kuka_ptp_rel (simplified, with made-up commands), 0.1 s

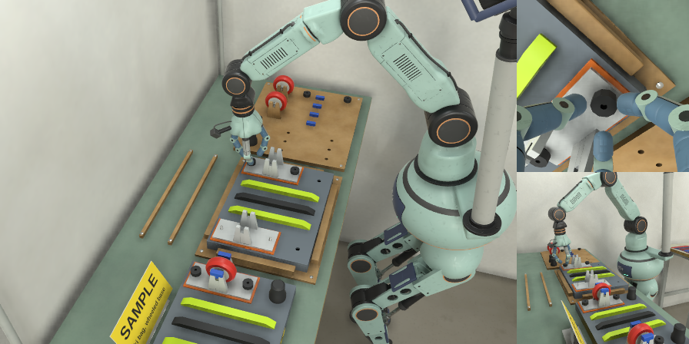R joints 2 28 93 2 57 87, 476 -11 71, -14 3 -99, -1 -100 -3, 32, tips 0 -24 146, 21 10 146, -22 13 147. Torso joints 234. Base. Camera 384 1141 1074, 5 -73 -68, -100 -7 1

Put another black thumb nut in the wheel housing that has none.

PTP_REL {A1 0.20, A2 -0.47, A3 -0.04, A4 -0.08, A5 0.51, A6 -0.65}
GRIP(34.0)
SET_index({index_x 0.2, index_y 1.1, index_z 0.9})
